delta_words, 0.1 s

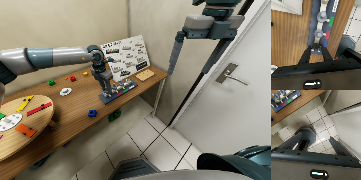R 204 198 298, 0 100 0, 100 0 6, 128. L -198 455 438, 0 100 0, 86 0 -52, 43. Base. Camera 513, 0 72 70, 100 0 0

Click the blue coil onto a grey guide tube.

R right 0 L up 31 B500500500
